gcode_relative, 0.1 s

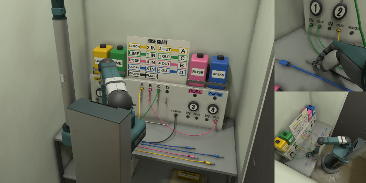R 448 381 21, -5 54 -84, 100 8 -1, 4, tips 19 31 124, 17 56 125, 6 44 71. Base. Camera -816 -519 1072, 80 39 -45, 45 -89 1

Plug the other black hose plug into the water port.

G91 G1 X-1.8 Y-0.5 Z0.1 A0.0 B0.0 C0.0 S16.4
M100 (thumb) -1.1 -1.1 0.5
M100 (index) -1.0 0.3 0.0
